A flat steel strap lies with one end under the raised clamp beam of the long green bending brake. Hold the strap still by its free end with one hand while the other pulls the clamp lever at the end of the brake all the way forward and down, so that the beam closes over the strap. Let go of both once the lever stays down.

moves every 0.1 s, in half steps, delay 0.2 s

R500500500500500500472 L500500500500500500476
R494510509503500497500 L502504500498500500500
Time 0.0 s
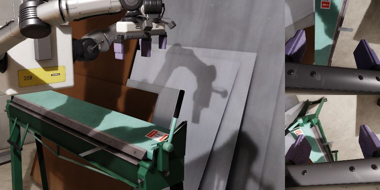C512 R492537565500600500422500437094e412506574 L510540669500600500422500437094e501502749

R483526523506500493500 L504512499493498496500
R467544538511500488500 L507520497489498495500
R458558552514500483500 L509526498485498493500
R454566559516500481500 L511530498483496492500
R451568563519500480500 L513530499483496492500
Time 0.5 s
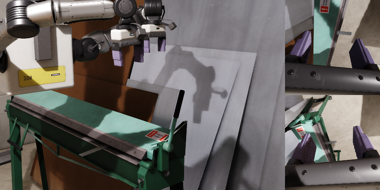C512 R489542570505600504422507437073e405505566 L512542668502600495423498436075e502507751

R449570562519500480500e441524444 L515530499483498492500e513578515
R449570562519500480500 L511530496483498492500e500552518
R451572565519500480500 L511528494484496490500e482510525
R453570565519500480500 L513530497484496490500
R451570563516500481500 L513530499481496492500
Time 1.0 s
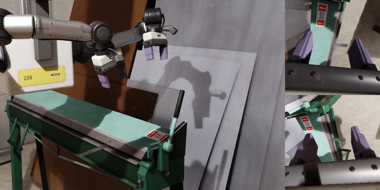C512 R474563588526594521427533441066e388510549 L515551667510597477425493435070e504525757

R452570561517500479500 L513528497481498492500
R453570563517498479500 L513528497483498492500
R453570563517498479500 L513528497483496492500
R454568561516500481500 L513528497481496492500
R452570561518500482500 L513528495481498492500
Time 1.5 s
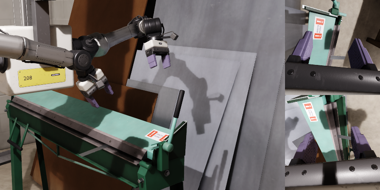C512 R461582606544583534436556447066e380521541 L519560666519591462426488434070e496520764

R451570563519498480500 L513526495481498492500
R453568563517500479500 L513526495481496492500
R455568564517500479500 L513528495483496492500
R456568562517500479500 L513528495483496492500
R456568562517500479500 L514526493481496492500
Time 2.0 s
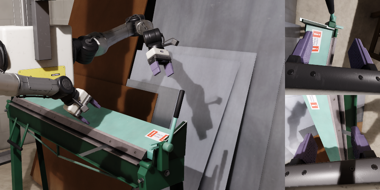C512 R449599622556569546447573457066e375548537 L522566665526582449427482434070e491518767

R456568562517500479500 L514526493481496492500
R458566558515500481500 L514526493483496492500
R464558551514500483500e409638570 L512522492487498493500
R469552546512500484500e393636587 L512518492487498493500
R467556548512500484500e387620602 L512520492487498493500
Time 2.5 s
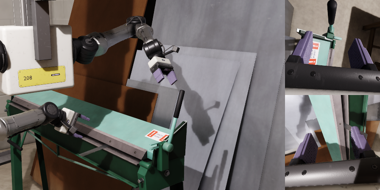C512 R437619640568547556464588470066e360591546 L526574663534569436427477435070e491520768

R464562553514500483500e390596607 L512522490485496493500
R463568557516502481500e401572605 L515522489483496492500
R462570561516502481500e420552595 L515522487483498492500
R465572564516500481500e441540583 L516522485483498492500
R469574565517500479500e464532570 L516520481481496492500
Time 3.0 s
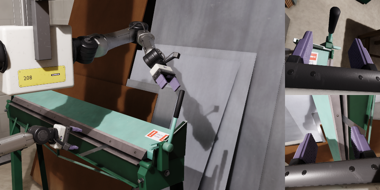C512 R427636654575527561479596483066e332620572 L530580660540557428427472437070e493527769

R475570558516500481500e493524552 L518516482483496492500
R484562552514500485500e517518534 L514512483485498493500
R498550538511500486500 L511508486489498493500
R506536528507500489500 L509506488493498496500
R507522516503500495500e529506507 L504504491494498499500
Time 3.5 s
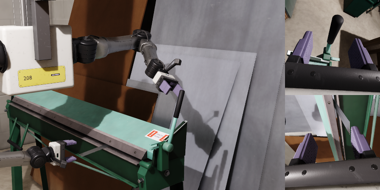C512 R421653669577506563495600496066e325628589 L534585656545544422427468440070e496538767

R503510507e517502498
Re507500497 L500500500
hold
hold
hold
R513504515500500500479 L510506482
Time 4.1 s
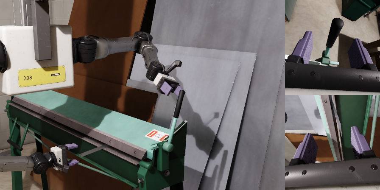C512 R422658673578500563500600500066e331630591 L535585654546540421427467440070e497540766

R528508531e536512522 L519514461500500498500
R541506538e553512522 L527518453
R544502534500498500500e550510523 L528520455502500498460
R531502527500498500460 L520516466502500500460
R518502518500500500460 L511512480500498500460
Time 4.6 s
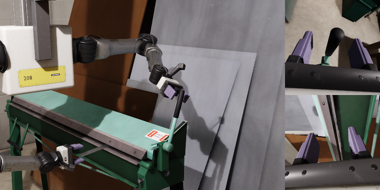C512 R429659680578500563500600500053e338631594 L539589646547540421426468440070e504543760

R508500510500500502461 L504506491
L501502496500500500460
L500500500500500500460
L500500500500500500460
L500500500500500500460
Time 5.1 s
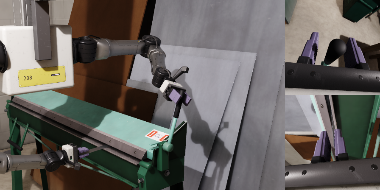C512 R432659683577500564500600500008e343633598 L541591642547540421427468440046e508545754

L500500500
hold
hold
L491498494508500493500
L479492483514500485500
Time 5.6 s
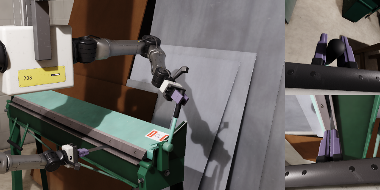C512 R432659683577500564500600500000e343633598 L541591642547540421427468440022e508545754

L463490471520500476500
L455490463523502470500
L450494458525502469500
L450498458527502469500
L450504458527502469500
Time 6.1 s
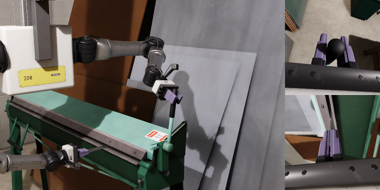C512 R433659683577500564500600500000e343633598 L533588635554542427424489436022e512546749

L450510458527502469500
L450514458527502469500e535520405
L452520459527502469500
L454524459527502469500
L453530461529502470500
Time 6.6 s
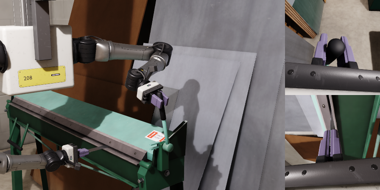C512 R433659683577500564500600500000e343633598 L519589624566540436426524438022e521552728

L457534462529500472500
L459538464529500472500e505530397
L462542467527502471500e494530398
L464546467527502471500e490530406
L468550470527500471500
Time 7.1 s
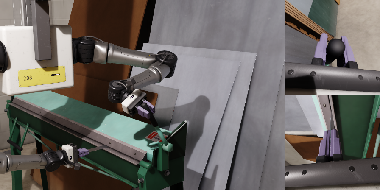C512 R432659683577500564500600500000e343633598 L507597613576534445437556447022e525560700

L471552473527500471500
L476548478524500475500
L485542484521500480500
L490532490516500485500
L495526495513500489500
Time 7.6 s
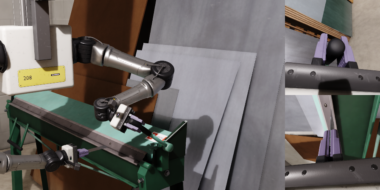C512 R432660683577500564500600500000e343633598 L498607606583525451453579460022e520569677

L498520498
hold
hold
L502512500507500497540
L505508503504500501540e502494500
L505506503504500501540
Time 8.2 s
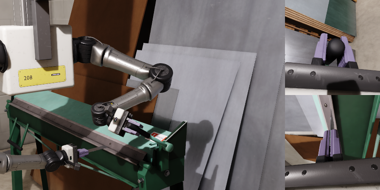C512 R432660683577500564500600500000e343632598 L496610605585522452458583464022e518572673

L504500499502500498538
hold
hold
hold
hold
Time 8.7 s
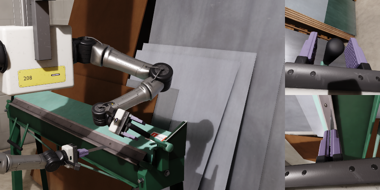C512 R432660683577500564500600500000e343633598 L497611605585523452457583465059e519571673

hold
hold
R502498502500500500526
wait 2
R500502500500500500500
hold
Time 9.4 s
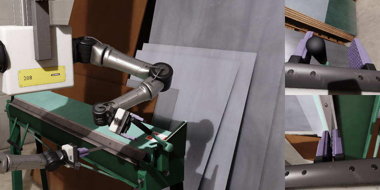C512 R432659683577500564500600500006e343633598 L497610605585523453458583465067e519571673

hold
R486502489500500500539 L482500506502504502500
R462502469 L454494521501510504500
R438502449 L424480520502518509500
R420500437 L403462505501526515500e490494469
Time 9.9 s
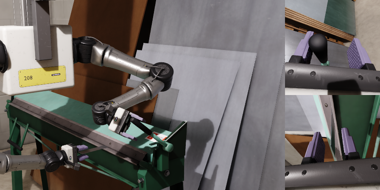C512 R431659681577499564501600500040e342632597 L495610606584524451456583466066e519571673

R418500435 L395448483502532519500e490484455
R425502440 L402440464502534519500e489476448
R456500459 L434450467501526513500
R485498484 L473474484
L495494497500504502500
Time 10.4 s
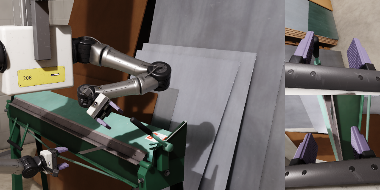C512 R411660666577500563500600500066e328625582 L471597604564536432437575481065e517568666

hold
hold
hold
hold
hold
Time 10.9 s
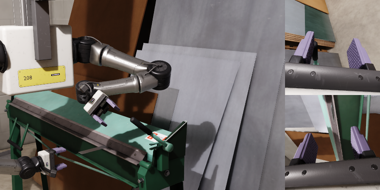C512 R410659665577500564500600500066e326624580 L469596603561537430436575483065e517567663

hold
hold
hold
hold
hold
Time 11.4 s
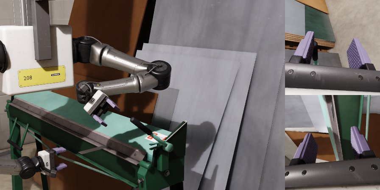C512 R410659665577500564500600500066e326624580 L469596603561537430436575483065e517567663

hold
hold
hold
hold
hold
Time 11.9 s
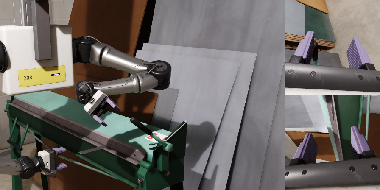C512 R410659665577500564500600500066e326624580 L469596603561537430436575483065e517567663

done
